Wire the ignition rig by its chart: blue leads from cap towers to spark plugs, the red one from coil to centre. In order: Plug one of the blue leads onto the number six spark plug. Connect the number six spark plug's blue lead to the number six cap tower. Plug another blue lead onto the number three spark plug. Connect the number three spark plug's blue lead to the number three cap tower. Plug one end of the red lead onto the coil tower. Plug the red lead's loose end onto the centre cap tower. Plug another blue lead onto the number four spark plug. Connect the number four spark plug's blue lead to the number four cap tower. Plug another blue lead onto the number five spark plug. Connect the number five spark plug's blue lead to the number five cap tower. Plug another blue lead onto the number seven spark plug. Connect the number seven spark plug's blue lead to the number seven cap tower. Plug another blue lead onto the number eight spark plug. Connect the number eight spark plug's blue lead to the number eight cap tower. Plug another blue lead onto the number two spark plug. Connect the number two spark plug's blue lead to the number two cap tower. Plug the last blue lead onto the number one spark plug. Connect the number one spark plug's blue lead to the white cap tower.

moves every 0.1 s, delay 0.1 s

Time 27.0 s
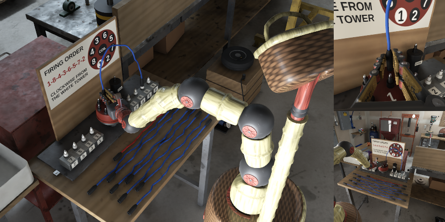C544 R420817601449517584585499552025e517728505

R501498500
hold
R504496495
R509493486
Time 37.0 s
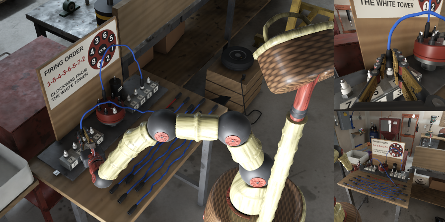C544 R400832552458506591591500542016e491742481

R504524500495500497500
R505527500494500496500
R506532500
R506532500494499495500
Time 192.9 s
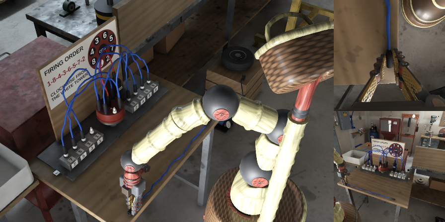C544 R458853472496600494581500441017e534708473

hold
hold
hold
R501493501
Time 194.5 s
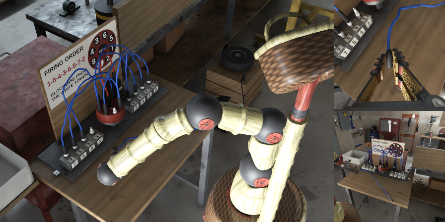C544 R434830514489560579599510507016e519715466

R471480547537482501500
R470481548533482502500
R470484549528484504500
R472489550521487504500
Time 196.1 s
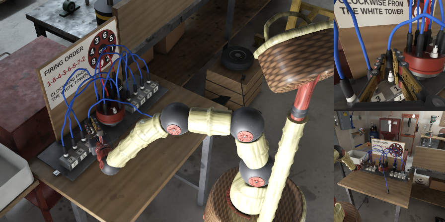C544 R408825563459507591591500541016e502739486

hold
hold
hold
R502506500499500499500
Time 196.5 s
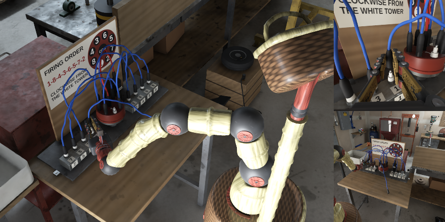C544 R408825563459507591591500541016e502739486

R503513500499499498500
R503518500
R502518501
R502518501498500499500
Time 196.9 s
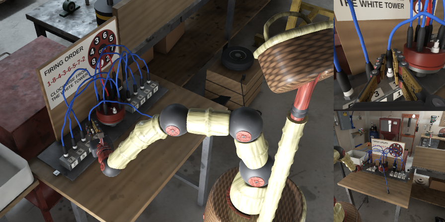C544 R408831563458509590591499542016e500742486

R504522500496500498500
R504527500495500497500
R505532499494500496500
R506532499493499495500
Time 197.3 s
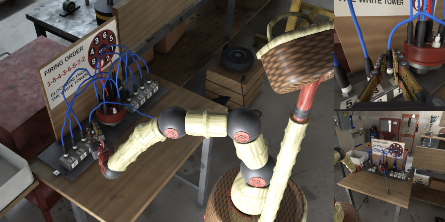C544 R408833563459508591591500541016e498745487

R506527499
R505520500495499496500
R504511500497500497500
R503503500498500497500
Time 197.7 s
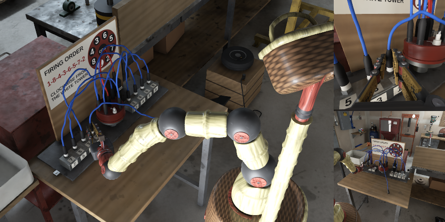C544 R408834563458508591591500542016e499745487

R502496500499500498500
R502494501
hold
Re502503499
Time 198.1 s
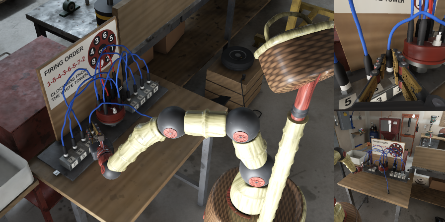C544 R408834563458510590591498542016e500743486

R502494500
R502494500501500501500
hold
hold
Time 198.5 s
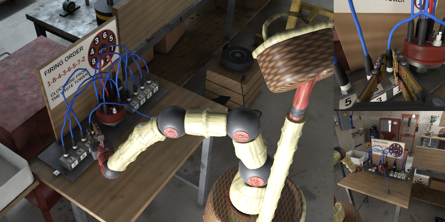C544 R408834563458510590591499542016e500743486

hold
R502494500500500501510
R502494500500500501509
R502494500501500500500
hold
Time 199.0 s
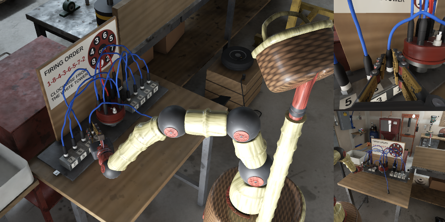C544 R408833563458510590591499542019e501742486

hold
hold
R503498497
R507493488
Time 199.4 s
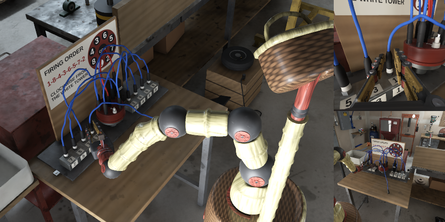C544 R408833563458509590591498542025e501742486

R516485479499501502500
R525477473496504504500
R537476479492510509500
R547482493488517516500
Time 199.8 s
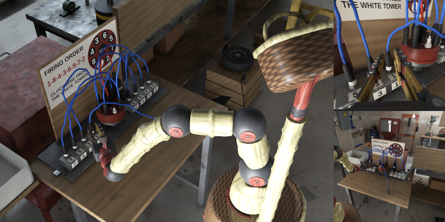C544 R417825553463512592593506537025e507733480

R553491506485523521500
R555494512484525523500
R554494512485527524500
R555493510487528524500
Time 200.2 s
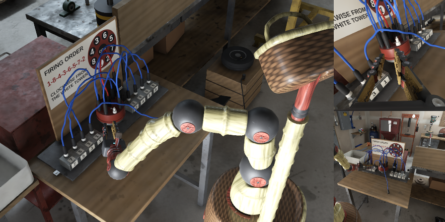C544 R436823555484522596593535507025e515726479

R553493509489529524500
R552494509490529524500
R550494510491530525500
R549494510492532525500
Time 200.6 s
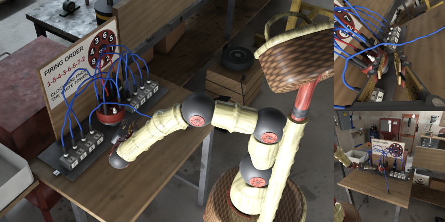C544 R456821558511535593572562468025e522720481

R547495510493533525500
R544496511494533524500
R541497512495534524500
R538497513496535524500
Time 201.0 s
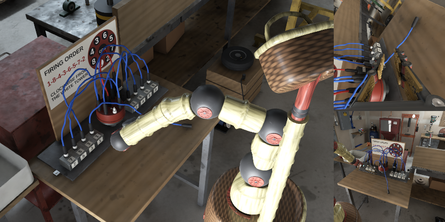C544 R474819562535551579527575439025e528716485

R535498514496536523500
R534498514497536522500
R532499515498536521500
R531499515499536520500
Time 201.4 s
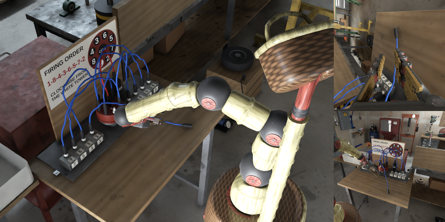C544 R488819567549568555471572437025e533713492

R528500515499537520500
R527500515499538519500
R526501516500538518500
R525500517500538516500
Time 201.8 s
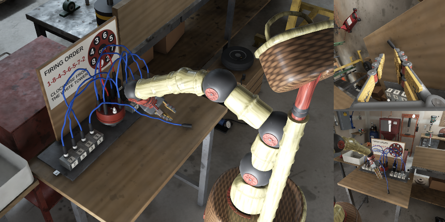C544 R500820574549584524422554470025e538712499

R523500517500538516500
R522501518499538515500
R522502518499538515500
R521502519499539514500
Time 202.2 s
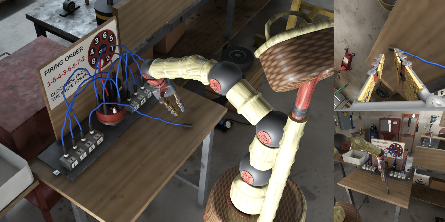C544 R509821582536593499408536517025e544711508

R521501519498539513500
R521502519497539513500
R520502519497539512500
R520501519496539512500
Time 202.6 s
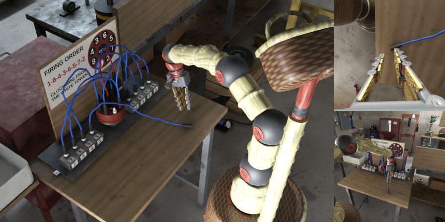C544 R516822589516597483422523558025e551712517

R520501519495538511500
R520501518495536511500
R517502515495531509500
R512500511496523507500
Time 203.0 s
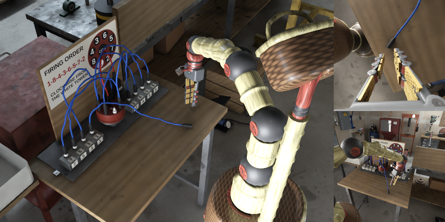C544 R523823597489596474459519589025e559714523

R507499506498514504500
R503499502
R501498499
Re500516498
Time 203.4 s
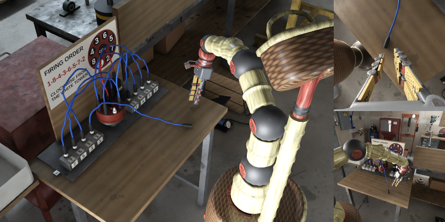C544 R526823600479594474474521594025e561714524

Re500516498
R501499499500500500500
R500499498500501499500
R496498495501503496500
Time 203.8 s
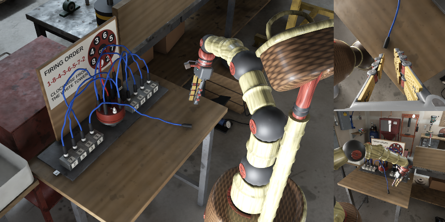C544 R526823600480594474474521594025e561715524

R490498491502505491500
R482498485505510484500
R475498481508514479500
R471497478511516478500
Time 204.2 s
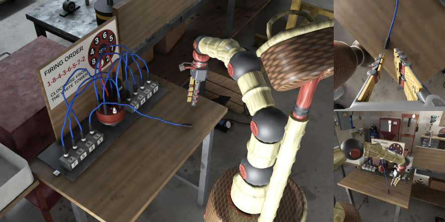C544 R519824595497598481490519598025e556712518

R471497479513516481500
R478498483513513486500
R485498487510509491500
R493498493505505496500
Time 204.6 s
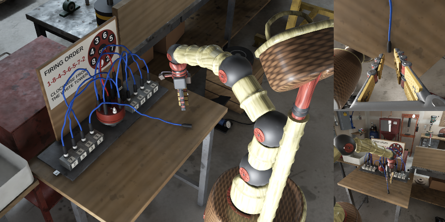C544 R510823589515599495509503600025e549710510

hold
hold
Re502513496
hold
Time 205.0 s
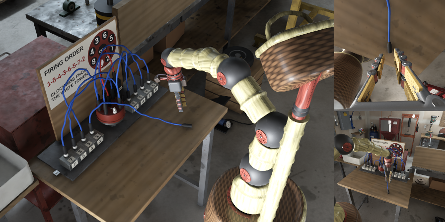C544 R509823588517598497512501599025e549711509

Re502510497
hold
hold
hold
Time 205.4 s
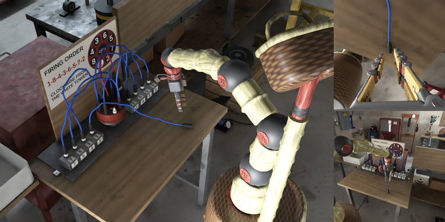C544 R509823588517598497512501599025e549713509

hold
hold
R501498497
hold
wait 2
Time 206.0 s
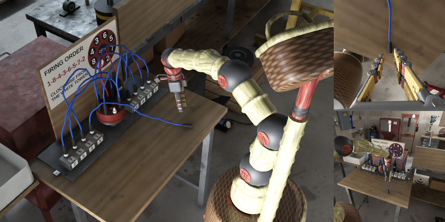C544 R509823587517598497512501599025e549712508

R502507499
R504516499501500501500
R506527498501500502500
R507532498
R508536498500500502500
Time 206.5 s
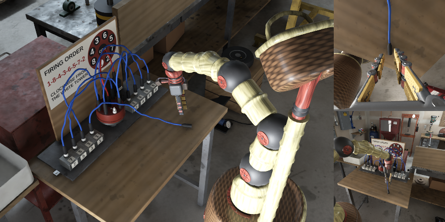C544 R510831587516599498512500599025e549715510

R508536499501500503500
R508534499
R506530498501500502500
R504524498
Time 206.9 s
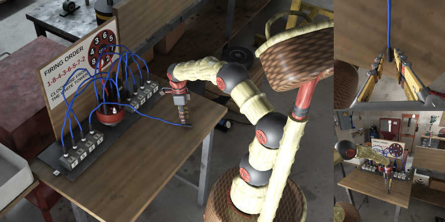C544 R513848587513599498512500599025e549720513

R503518499
R502509499
hold
R501498499
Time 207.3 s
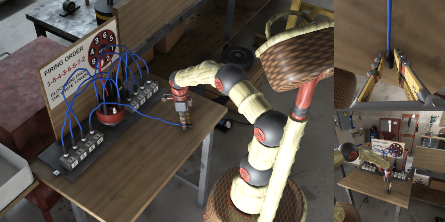C544 R514853587512599498512500599025e548722515

hold
hold
R500498499500500500475
Re501506497
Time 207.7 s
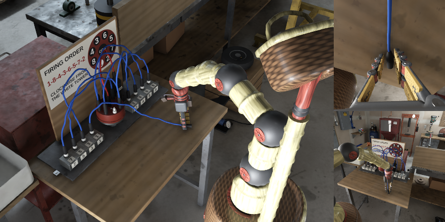C544 R514853587512599498512500599025e548722515

hold
hold
R501498499
hold
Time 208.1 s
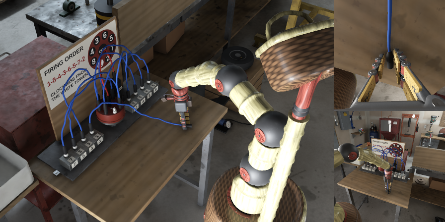C544 R514853587512599498512500599018e548722514

hold
hold
hold
hold
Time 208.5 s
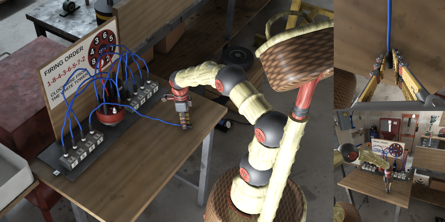C544 R514853587512599498512500599017e548722514

hold
hold
R500493499
R500484499500500501500
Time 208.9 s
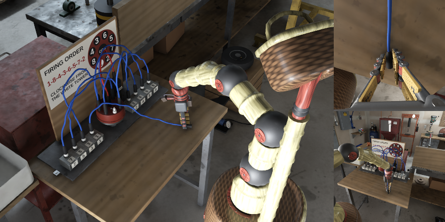C544 R514853587512599498512500599016e549722514

R493473498498501506500e507492495
R482466495494503514500e510490495
R470465494491504523500e513492499
R461468493489504531500e514495503
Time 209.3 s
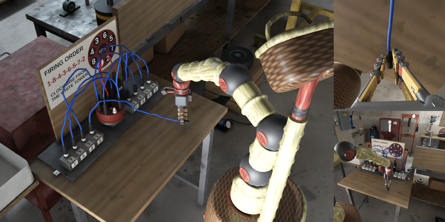C544 R507841586495600492515508599016e553718511

R457472493490504535500
R455473493492505537500
R454472493495506537500
R454471493497507537500
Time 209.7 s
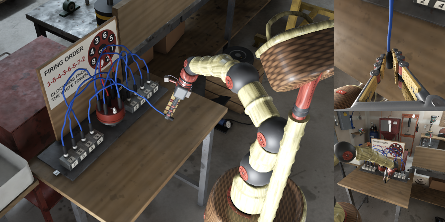C544 R489831584449584484513526596016e558718511

R453470493501508537500
R452469493504509536500
R451468494508511533500
R450467494511513530500
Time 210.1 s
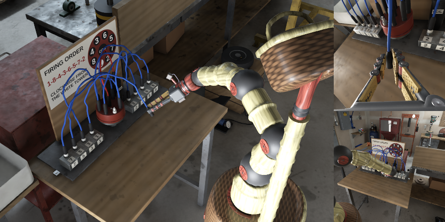C544 R470819582415552496511527596016e560723505

R450467493514515526500
R450467493517517521500
R451471494518517516500
R452479496518516512500
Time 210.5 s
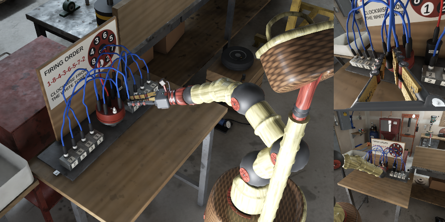C544 R447805580406520527529508595016e559726494

R460493499514512508500
R473507502508507504500
R486511503
R495506501
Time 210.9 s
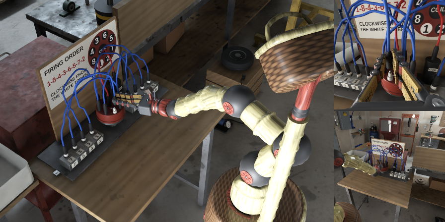C544 R437807581408512537537500593016e552729496

hold
hold
Re481472520
hold
